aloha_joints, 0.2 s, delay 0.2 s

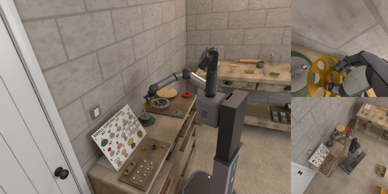R joints 117 5 58 77 -94 -70 94, 592 38 179, -1 -1 -100, 92 -39 0, 27, tips 13 19 105, 20 58 106, 5 59 105, -8 35 47. Torso joints 784. Base. Camera -382 1022 976, 63 -62 -47, -73 -67 -11
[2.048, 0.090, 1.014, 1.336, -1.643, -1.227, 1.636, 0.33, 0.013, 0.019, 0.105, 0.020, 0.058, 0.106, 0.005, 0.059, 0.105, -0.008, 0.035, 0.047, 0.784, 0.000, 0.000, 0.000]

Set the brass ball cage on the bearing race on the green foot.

[1.940, -0.094, 1.029, 1.065, -1.629, -1.233, 1.577, 0.14, 0.016, 0.047, 0.095, 0.018, 0.040, 0.100, 0.005, 0.049, 0.101, -0.008, 0.035, 0.047, 0.785, 0.000, 0.000, 0.000]
